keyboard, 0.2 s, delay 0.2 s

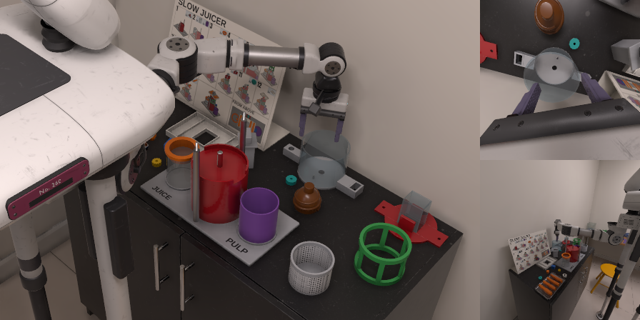R 258 1126 1404, 0 100 0, -98 0 20, 79. Base. Camera 1267, 3 66 75, 100 -5 0

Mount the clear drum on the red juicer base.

> d2 f1 w1
